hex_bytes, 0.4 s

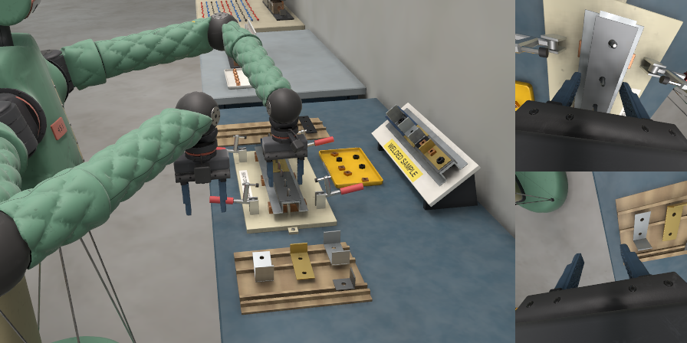R -132 577 1045, 0 100 -1, 99 0 12, 62. L 48 664 1334, 0 100 0, -99 0 -11, 66. Base. Camera 748, -2 43 90, 100 4 0

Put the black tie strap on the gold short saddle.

7FF7FB7FE8008008006FD5677435B58008008006D7800800800
